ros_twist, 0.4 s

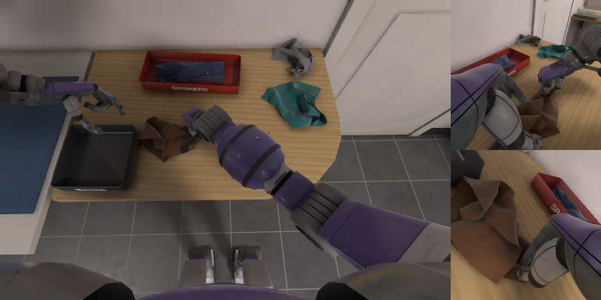R 421 95 15, -1 0 -100, 85 53 0, 0, tips 15 39 123, 17 53 124, 6 45 63, -10 43 56. L 381 291 167, -36 -45 -82, -78 62 0, 36, tips 15 -11 124, 15 -82 125, 6 -43 74, -10 -40 66. Base. Head 0 66. Camera 89 0 639, 41 0 -91, 0 -100 0

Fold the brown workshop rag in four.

right_twist: {linear: {x: 0.001, y: -0.007, z: 0.062}, angular: {x: 0.00, y: -0.02, z: 0.00}}
right_gripper: {position: 0.000}
right_thumb: {thumb_x: 0.000, thumb_y: 0.000, thumb_z: 0.000}
right_index: {index_x: 0.002, index_y: -0.004, index_z: 0.000}
right_middle: {middle_x: 0.000, middle_y: 0.000, middle_z: 0.000}
right_ring: {ring_x: 0.000, ring_y: 0.000, ring_z: 0.000}
left_twist: {linear: {x: 0.000, y: 0.000, z: 0.000}, angular: {x: 0.00, y: 0.00, z: 0.00}}
left_gripper: {position: 0.036}
left_thumb: {thumb_x: 0.000, thumb_y: 0.000, thumb_z: 0.000}
left_index: {index_x: 0.000, index_y: 0.000, index_z: 0.000}
left_middle: {middle_x: 0.000, middle_y: 0.000, middle_z: 0.000}
left_ring: {ring_x: 0.000, ring_y: 0.000, ring_z: 0.000}
cmd_vel: {linear: {x: 0.000, y: 0.000}, angular: {z: 0.000}}
head: {pan: 0.00, tilt: 0.00}
